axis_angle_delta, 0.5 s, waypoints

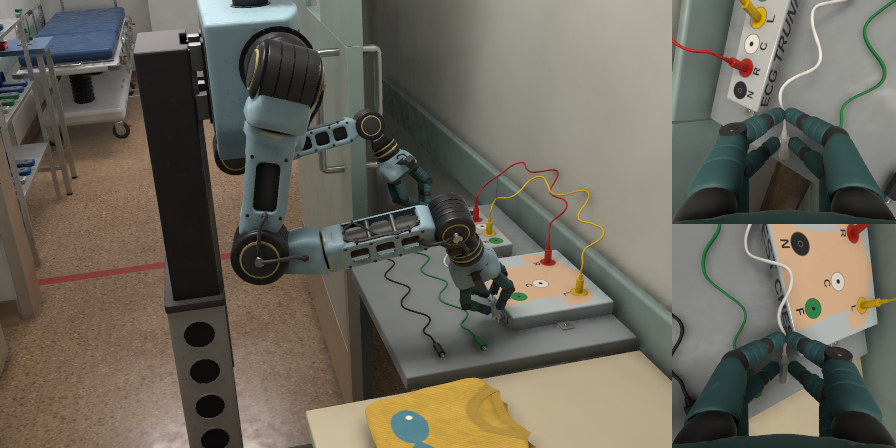R 408 -237 64, 44 24 -86, 89 -23 39, 0, tips 19 -6 131, 19 9 132, -19 11 131, -19 -12 130. L 421 205 67, 49 -20 -85, -85 -31 -42, 0, tips 19 8 131, 19 -6 132, -19 -11 131, -19 12 131. Base. Camera -62 -1286 750, 17 89 -42, 98 -21 -5

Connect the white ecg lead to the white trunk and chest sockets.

right position: 2.7 1.3 4.5; rotation: 0.82 -0.57 -0.06 30.7; thumb: 0.0 1.8 -1.0; index: 0.0 -2.7 -1.6; middle: 0.0 -2.4 -1.3; ring: 0.0 2.3 -1.2
left position: 1.8 -3.0 4.2; rotation: -0.58 -0.72 0.38 36.0; gripper: 0.0; thumb: 0.0 -1.8 -0.9; index: 0.0 2.7 -1.6; middle: 0.0 2.4 -1.3; ring: 0.0 -2.4 -1.2
base: 0.0 0.0 0.0
